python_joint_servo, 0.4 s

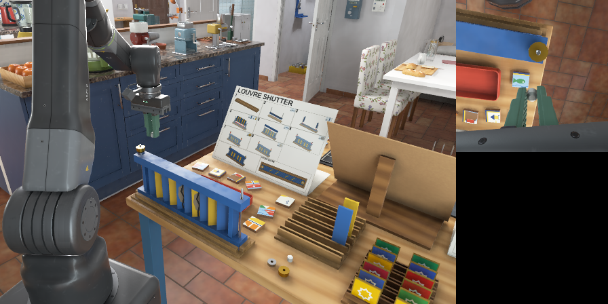R joints -24 34 83 0 63 23, 539 145 1007, -1 0 -100, -2 100 0, 13. Torso joints 479. Base. Camera -245 -451 1429, 82 35 -45, 41 -91 3
arm.servo_j([-0.423, 0.602, 1.453, 0.002, 1.096, 0.401])
arm.gripper.move(0.013)
torso.move(0.479)
base.move(0.000, 0.000, 0.000)

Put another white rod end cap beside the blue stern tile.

arm.servo_j([-0.345, 0.806, 1.292, -0.002, 1.048, 0.325])
arm.gripper.move(0.009)
